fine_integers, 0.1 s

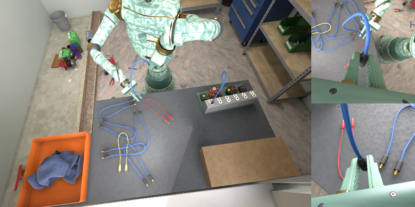R 499 84 102, 27 76 -59, 94 -34 0, 14. L 501 223 505, 3 -46 -89, -100 -6 0, 14. Base. Camera 898 452 1028, -39 -24 -89, -39 92 -7
49938,8394,10230,-19816,-13868,-9980,1449,50066,22274,50468,20185,-18979,5001,1400,0,0,0

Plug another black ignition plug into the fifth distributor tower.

49919,8365,10304,-19821,-13864,-9974,40,50031,22298,50448,20178,-18974,5015,42,-2,-1,-3
